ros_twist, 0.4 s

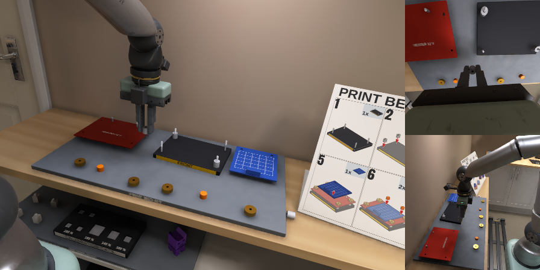R 406 -90 956, -1 0 -100, -1 -100 0, 15. Camera -142 -354 1261, 87 18 -46, 25 -96 9

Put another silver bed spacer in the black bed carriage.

twist: {linear: {x: 0.108, y: -0.210, z: 0.003}, angular: {x: 0.00, y: 0.00, z: 0.00}}
gripper: {position: 0.000}
